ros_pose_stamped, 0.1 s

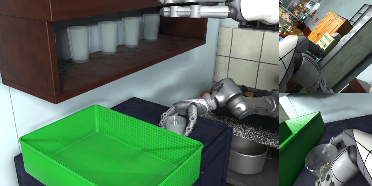R 635 205 51, -3 81 -59, 100 4 0, 63, tips 12 10 134, 25 87 135, 6 91 135, -11 85 131. L 441 524 504, 99 -2 -14, -4 -99 -13, 104, tips 9 10 133, 25 -112 135, 7 -113 135, -11 -113 131. Camera 202 975 539, 56 -74 -38, -80 -60 0
right_pose: {position: {x: 0.6350, y: 0.2051, z: 0.0514}, orientation: {x: -0.619, y: -0.642, z: -0.314, w: 0.327}}
right_gripper: {position: 0.0628}
right_thumb: {thumb_x: 0.0119, thumb_y: 0.0100, thumb_z: 0.1340}
right_index: {index_x: 0.0247, index_y: 0.0866, index_z: 0.1354}
right_middle: {middle_x: 0.0063, middle_y: 0.0913, middle_z: 0.1353}
right_ring: {ring_x: -0.0111, ring_y: 0.0849, ring_z: 0.1314}
left_pose: {position: {x: 0.4415, y: 0.5239, z: 0.5044}, orientation: {x: -0.754, y: 0.057, z: -0.653, w: 0.036}}
left_gripper: {position: 0.1037}
left_thumb: {thumb_x: 0.0088, thumb_y: 0.0099, thumb_z: 0.1331}
left_index: {index_x: 0.0249, index_y: -0.1125, index_z: 0.1348}
left_middle: {middle_x: 0.0065, middle_y: -0.1125, middle_z: 0.1353}
left_ring: {ring_x: -0.0114, ring_y: -0.1132, ring_z: 0.1313}

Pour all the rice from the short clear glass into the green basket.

right_pose: {position: {x: 0.6352, y: 0.2051, z: 0.0514}, orientation: {x: -0.619, y: -0.641, z: -0.314, w: 0.327}}
right_gripper: {position: 0.0425}
right_thumb: {thumb_x: 0.0135, thumb_y: 0.0368, thumb_z: 0.1305}
right_index: {index_x: 0.0236, index_y: 0.0721, index_z: 0.1334}
right_middle: {middle_x: 0.0063, middle_y: 0.0834, middle_z: 0.1342}
right_ring: {ring_x: -0.0111, ring_y: 0.0815, ring_z: 0.1309}
left_pose: {position: {x: 0.4414, y: 0.5241, z: 0.5044}, orientation: {x: -0.754, y: 0.057, z: -0.654, w: 0.036}}
